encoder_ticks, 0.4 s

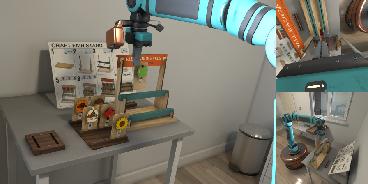R joints -27 9 82 -4 88 -85, 685 300 271, 4 -5 -100, -93 -37 -2, 1. Camera -310 552 518, 91 -25 -33, -22 -97 13
1742,2150,2980,2004,3052,1083,1

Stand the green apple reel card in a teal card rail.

1837,2188,2944,1984,3053,991,0
